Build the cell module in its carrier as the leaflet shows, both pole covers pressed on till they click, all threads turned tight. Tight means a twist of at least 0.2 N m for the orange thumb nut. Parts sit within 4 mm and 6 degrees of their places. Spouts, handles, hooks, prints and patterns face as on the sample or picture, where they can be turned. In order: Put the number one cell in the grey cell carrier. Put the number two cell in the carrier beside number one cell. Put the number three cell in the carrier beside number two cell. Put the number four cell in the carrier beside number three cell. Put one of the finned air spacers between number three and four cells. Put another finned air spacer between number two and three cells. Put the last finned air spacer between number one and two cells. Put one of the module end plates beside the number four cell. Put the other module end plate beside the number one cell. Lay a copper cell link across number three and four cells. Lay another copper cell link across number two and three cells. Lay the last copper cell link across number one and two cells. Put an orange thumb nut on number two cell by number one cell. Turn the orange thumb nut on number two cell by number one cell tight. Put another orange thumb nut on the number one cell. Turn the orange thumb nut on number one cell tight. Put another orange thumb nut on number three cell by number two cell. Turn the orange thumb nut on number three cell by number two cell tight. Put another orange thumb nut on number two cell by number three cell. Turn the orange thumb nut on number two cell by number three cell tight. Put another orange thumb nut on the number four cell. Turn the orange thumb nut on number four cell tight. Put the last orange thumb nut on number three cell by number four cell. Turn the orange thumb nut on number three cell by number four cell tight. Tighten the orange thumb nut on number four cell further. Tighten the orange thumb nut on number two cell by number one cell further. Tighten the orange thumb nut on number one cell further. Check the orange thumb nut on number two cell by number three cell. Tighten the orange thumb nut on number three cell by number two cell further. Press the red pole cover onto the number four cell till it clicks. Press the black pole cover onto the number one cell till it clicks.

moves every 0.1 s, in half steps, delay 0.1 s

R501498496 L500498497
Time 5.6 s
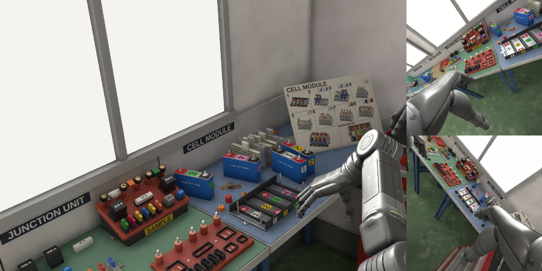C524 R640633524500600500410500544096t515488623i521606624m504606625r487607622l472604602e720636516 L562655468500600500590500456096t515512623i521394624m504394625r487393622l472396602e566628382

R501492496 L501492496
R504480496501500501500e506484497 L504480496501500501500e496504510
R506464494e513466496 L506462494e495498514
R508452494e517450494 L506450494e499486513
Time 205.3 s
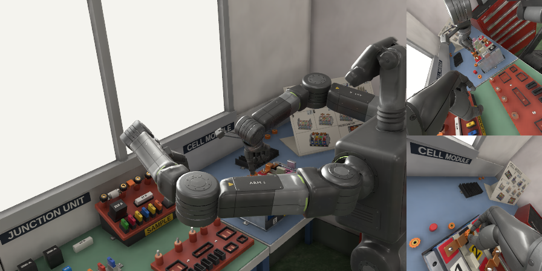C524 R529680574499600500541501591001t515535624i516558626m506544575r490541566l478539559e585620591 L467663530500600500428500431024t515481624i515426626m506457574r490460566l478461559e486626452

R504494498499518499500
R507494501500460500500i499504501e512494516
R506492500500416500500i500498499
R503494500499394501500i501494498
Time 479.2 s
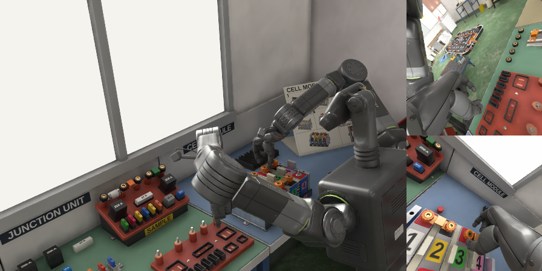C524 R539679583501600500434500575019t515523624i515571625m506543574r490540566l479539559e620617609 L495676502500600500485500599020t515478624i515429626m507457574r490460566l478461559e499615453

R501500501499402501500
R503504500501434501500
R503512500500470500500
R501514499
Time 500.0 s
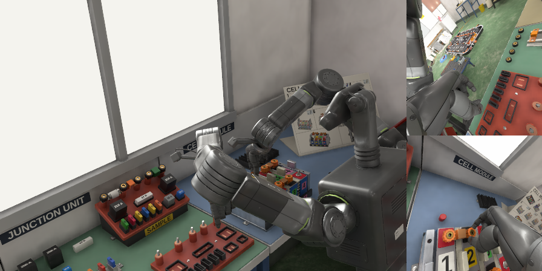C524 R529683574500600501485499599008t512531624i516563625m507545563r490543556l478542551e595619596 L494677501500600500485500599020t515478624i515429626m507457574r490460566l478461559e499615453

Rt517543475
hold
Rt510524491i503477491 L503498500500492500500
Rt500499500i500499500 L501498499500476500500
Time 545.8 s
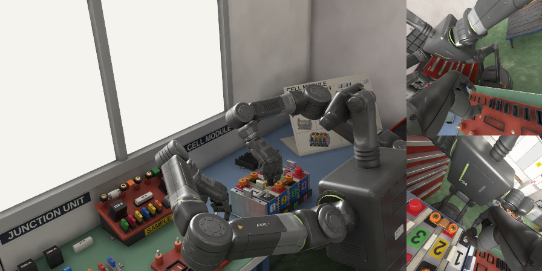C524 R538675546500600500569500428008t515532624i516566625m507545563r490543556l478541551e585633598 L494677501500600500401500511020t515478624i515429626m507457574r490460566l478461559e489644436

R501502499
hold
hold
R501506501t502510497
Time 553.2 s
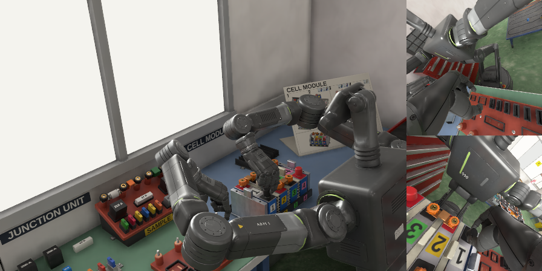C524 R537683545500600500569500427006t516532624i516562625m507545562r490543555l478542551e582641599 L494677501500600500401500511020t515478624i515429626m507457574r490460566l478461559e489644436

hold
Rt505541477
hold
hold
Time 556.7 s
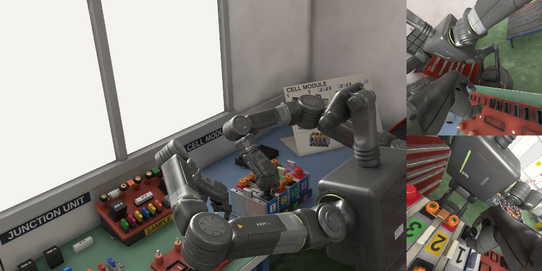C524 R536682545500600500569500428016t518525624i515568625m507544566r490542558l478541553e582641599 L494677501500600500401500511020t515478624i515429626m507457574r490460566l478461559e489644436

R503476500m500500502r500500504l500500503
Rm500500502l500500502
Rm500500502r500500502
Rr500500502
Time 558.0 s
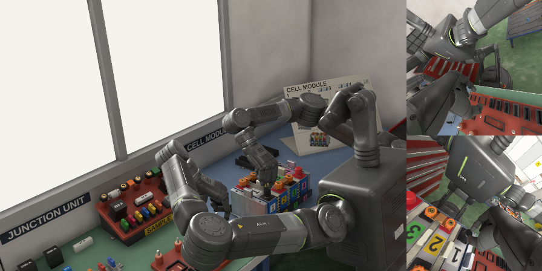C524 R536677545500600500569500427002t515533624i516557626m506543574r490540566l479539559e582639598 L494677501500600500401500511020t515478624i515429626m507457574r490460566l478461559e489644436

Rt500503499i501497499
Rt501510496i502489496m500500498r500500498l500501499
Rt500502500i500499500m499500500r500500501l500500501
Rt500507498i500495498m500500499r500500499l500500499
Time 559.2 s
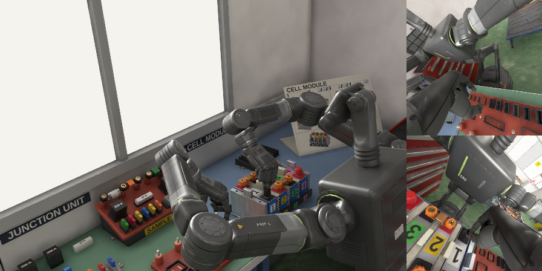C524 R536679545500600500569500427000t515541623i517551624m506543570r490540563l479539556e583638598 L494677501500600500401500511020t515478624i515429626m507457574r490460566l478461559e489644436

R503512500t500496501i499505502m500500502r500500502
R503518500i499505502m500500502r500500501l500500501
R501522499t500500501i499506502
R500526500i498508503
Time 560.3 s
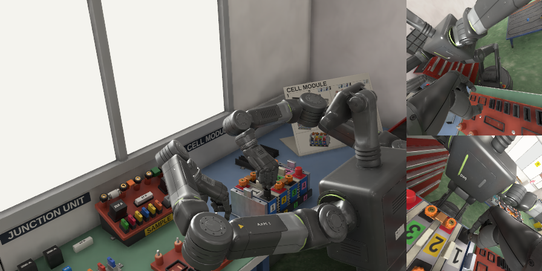C524 R536679545499600499569500427000t515538625i517551624m506543574r490540566l479539559e582639598 L494677501500600500401500511020t515478624i515429626m507457574r490460566l478461559e489644437

R501502501
R501494501i497517504
R504492498t500499501
Rt500499501i499503501
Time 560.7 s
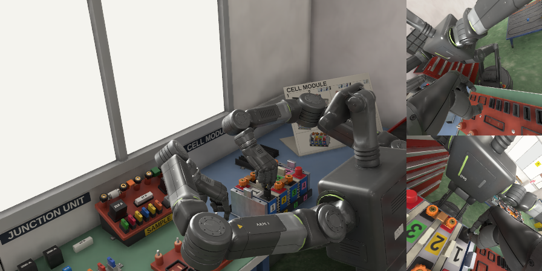C524 R536679545500600500569500427000t515539624i515561627m506543574r490540566l479539559e582639598 L494677501500600500401500511020t515478624i515429626m507457574r490460566l478461559e489644437

R504494498500500500500i501491498
Ri501489498
Ri501492498
Rt500498500i500499499
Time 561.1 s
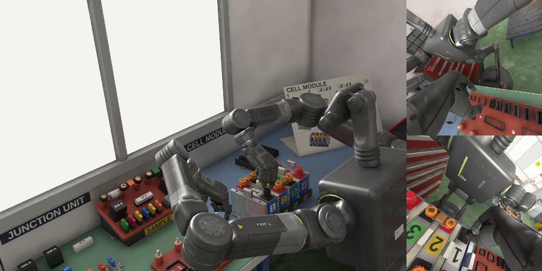C524 R536678545500600500569500427000t515538625i515559626m506543574r490540566l479539559e582639598 L494677501500600500401500511020t515478624i515429626m507457574r490460566l478461559e489644436

Rt500492500i499507500
Rt500487500i499513500
Rt500488500i499512500
hold
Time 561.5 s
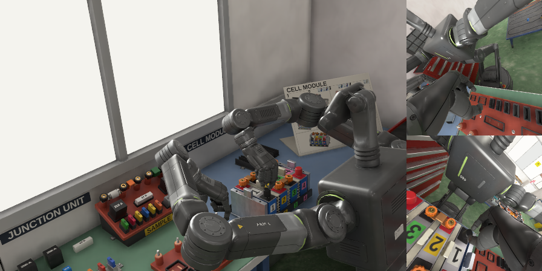C524 R536678545500600500569500427007t515531625i515563626m506543574r490540566l479539559e582639598 L494677501500600500401500511020t515478624i515429626m507457574r490460566l478461559e489644436

hold
hold
hold
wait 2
R503510500e499500499
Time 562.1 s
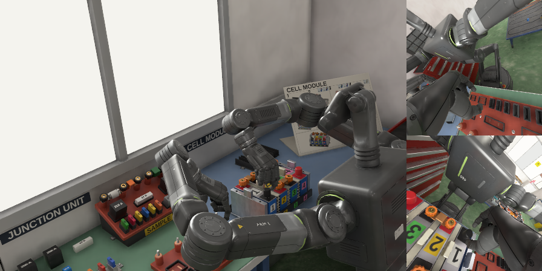C524 R536678545500600500569500428018t515524625i515570626m506543574r490540566l479539559e582639598 L494677501500600500401500511020t515478624i515429626m507457574r490460566l478461559e489644436

R503520500e497506500
R503524500e497512503
R504520501e499512504
R504514501e496504499
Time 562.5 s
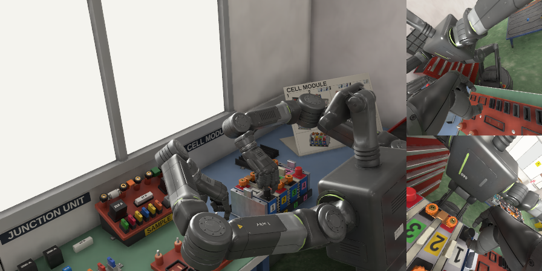C524 R536682545500600500569500427018t515524625i515570626m506543574r490540566l479539559e582640598 L494677501500600500401500511020t515478624i515429626m507457574r490460566l478461559e489644436

Re497500497
hold
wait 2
Rt500507500i500494500
Ri501488500
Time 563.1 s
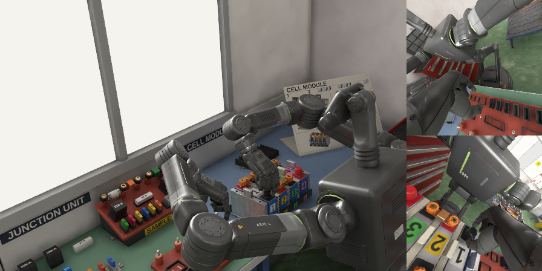C524 R536683545500600500569500428018t515524625i515570626m506543574r490540566l479539559e582640598 L494677501500600500401500511020t515478624i515429626m507457574r490460566l478461559e489644436

Rt500507500i500491500
Rt500505500i500499500
Rt500505499i501493498
Rt501512496i502485495m500500497r500500498l500500498
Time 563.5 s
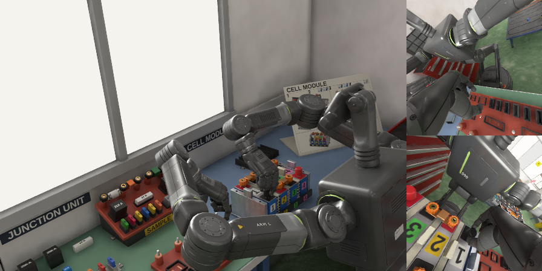C524 R536683545500600500569500428009t515530625i515565626m506543574r490540566l479539559e582640598 L494677501500600500401500511020t515478624i515429626m507457574r490460566l478461559e489644436

Rt502518493i504478492r500500497
Rt502520493i504477492m500500497l501500497
Rm500500497r500500497
Rm500500497r500500497l501501498
Rm500500497l500501498
Rm500500497r500500497l500500498
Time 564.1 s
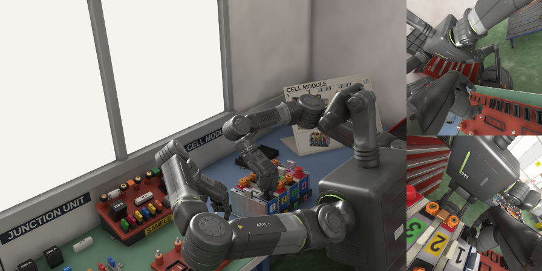C524 R536683545500600500569500427007t515531624i515563626m506544570r490540561l479540556e582641599 L494677501500600500401500511020t515478624i515429626m507457574r490460566l478461559e489644436

Rm500500497l500500498
Rm500500497r500501497l500501498
hold
R503494500m500500497l500501498
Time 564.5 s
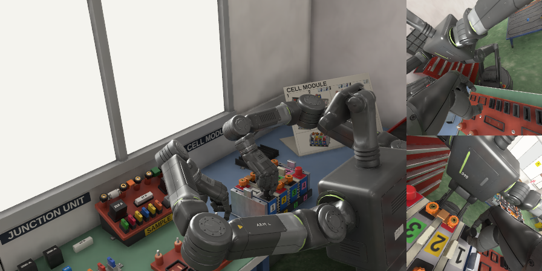C524 R536683545500600500569500427007t515531624i515563626m506544565r491541558l479541553e582641599 L494677501500600500401500511020t515478624i515429626m507457574r490460566l478461559e489644436

Rm500501498r499501499
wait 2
Rt501510497i502489497
Rt500501500i500500501r501500500
Rt500499500i500501500
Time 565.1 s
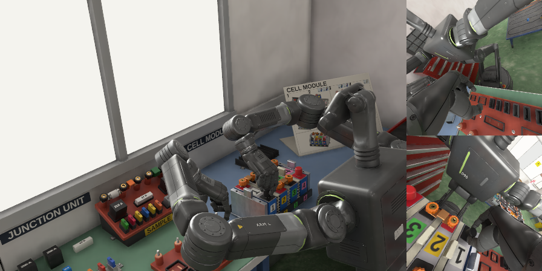C524 R536683545500600500569500427008t515531624i515563626m506545563r490542557l478541551e582641598 L494677501500600500401500511020t515478624i515429626m507457574r490460566l478461559e489644436

Rt500499500i500501499
Rt500498500i500501499
R503498500t500498500i499502500m500499500
Rt500495500i499505500m500500502r499500503l500498502
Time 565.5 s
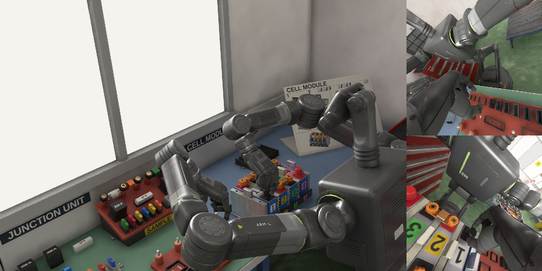C524 R536683545500600500569500427012t515528625i515566626m506545563r491542557l478541551e582640598 L494677501500600500401500511020t515478624i515429626m507457574r490460566l478461559e489644436

Rt500496500m500499507r499499503l500498505
Ri500502500m500500505r500497504l501498505
Rr500499505l500500502
Rm500499504l500500502
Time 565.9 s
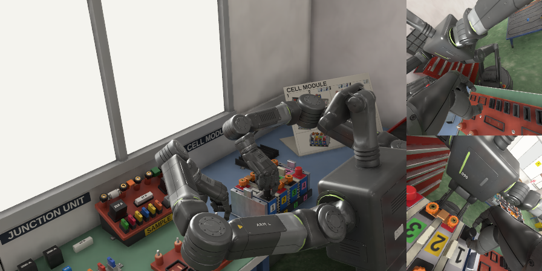C524 R536683545500600500569500427018t515524625i515571626m507544569r490540561l479539556e582640598 L494677501500600500401500511020t515478624i515429626m507457574r490460566l478461559e489644436

Rr500501503l500500502
Ri500499499r500500502l501499502
Rm500500502r500500502l501500502
Rm500501502
hold
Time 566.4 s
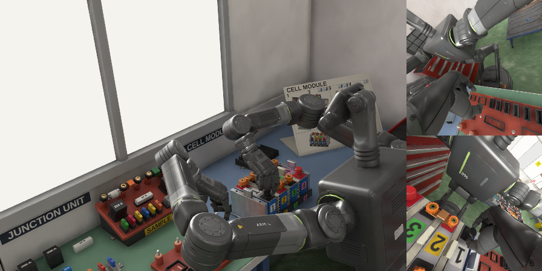C524 R536683545500600500569500428017t515524625i515570625m507543573r490540566l479539559e582640598 L494677501500600500401500511020t515478624i515429626m507457574r490460566l478461559e489644436

Rl500500501
R503494500
R503474500
R503448500
R503418500e499462477
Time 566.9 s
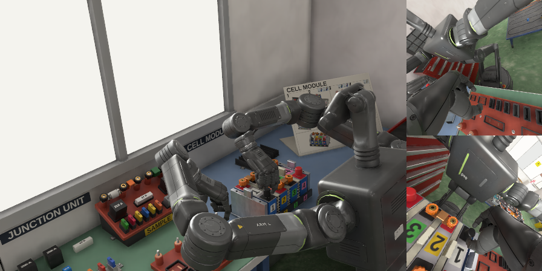C524 R536680545500600500569500427017t515524625i515570625m507543574r490540566l479539560e582640598 L494677501500600500401500511020t515478624i515429626m507457574r490460566l478461559e489644436

R503402500e503454473
R503410500e503458473
R503438500e499472477
R503468500
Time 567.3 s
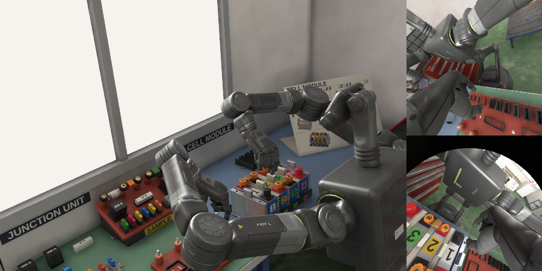C524 R536663545500600500569500427017t515524625i515570625m507543574r490540566l479539560e583632594 L494677501500600500401500511020t515478624i515429626m507457574r490460566l478461559e489644436

hold
R504498501
hold
hold
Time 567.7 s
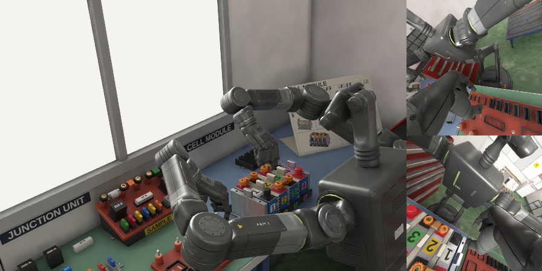C524 R536660545500600500569500428017t515524625i515570625m507543574r490540566l479539560e583630593 L494677501500600500401500511020t515478624i515429626m507457574r490460566l478461559e489644436

hold
hold
hold
hold
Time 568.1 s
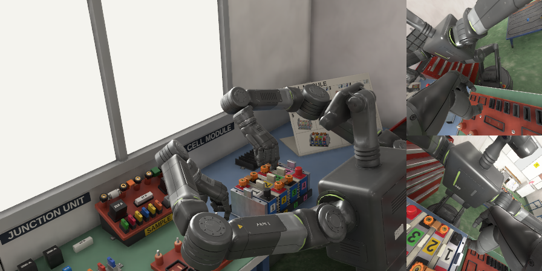C524 R536660545500600500569500428017t515524625i515570625m507543574r490540566l479539560e583630593 L494677501500600500401500511020t515478624i515429626m507457574r490460566l478461559e489644436

hold
hold
hold
hold
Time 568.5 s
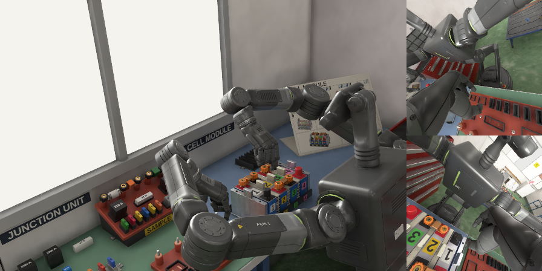C524 R536660545500600500569500428017t515524625i515570625m507543574r490540566l479539560e583630593 L494677501500600500401500511020t515478624i515429626m507457574r490460566l478461559e489644436

done
